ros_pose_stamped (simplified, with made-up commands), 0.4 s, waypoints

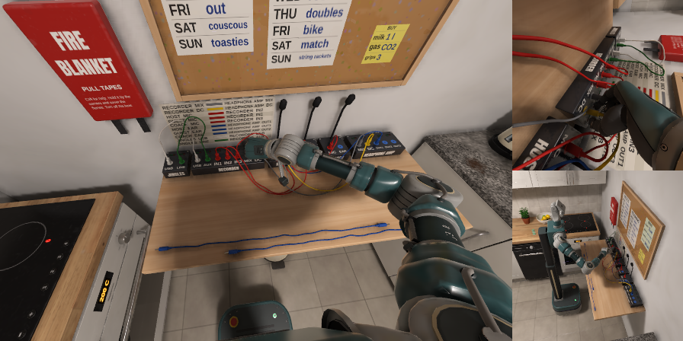R 646 -77 993, 76 -13 -64, 10 99 -8, 9, tips 15 30 124, 15 64 125, 6 43 75, -10 40 66, -21 39 59. Base. Head -7 52. Camera 128 -14 1528, 62 -7 -78, -12 -99 0
pose: {position: {x: 0.6465, y: -0.0774, z: 0.9934}, orientation: {x: 0.029, y: 0.905, z: -0.057, w: 0.421}}
gripper: {position: 0.0091}
thumb: {thumb_x: 0.0152, thumb_y: 0.0296, thumb_z: 0.1241}
index: {index_x: 0.0153, index_y: 0.0640, index_z: 0.1251}
middle: {middle_x: 0.0064, middle_y: 0.0434, middle_z: 0.0746}
ring: {ring_x: -0.0099, ring_y: 0.0401, ring_z: 0.0661}
little: {little_x: -0.0215, little_y: 0.0386, little_z: 0.0591}
base: {forward: 0.0000, left: 0.0000, turn_left: 0.000}
head: {pan: -0.121, tilt: 0.900}

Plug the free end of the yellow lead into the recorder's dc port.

pose: {position: {x: 0.6473, y: -0.0751, z: 0.9927}, orientation: {x: 0.030, y: 0.904, z: -0.058, w: 0.422}}
gripper: {position: 0.0018}
thumb: {thumb_x: 0.0153, thumb_y: 0.0351, thumb_z: 0.1241}
index: {index_x: 0.0162, index_y: 0.0587, index_z: 0.1253}
middle: {middle_x: 0.0064, middle_y: 0.0433, middle_z: 0.0746}
ring: {ring_x: -0.0100, ring_y: 0.0400, ring_z: 0.0656}
little: {little_x: -0.0210, little_y: 0.0388, little_z: 0.0590}
base: {forward: 0.0000, left: 0.0001, turn_left: 0.000}
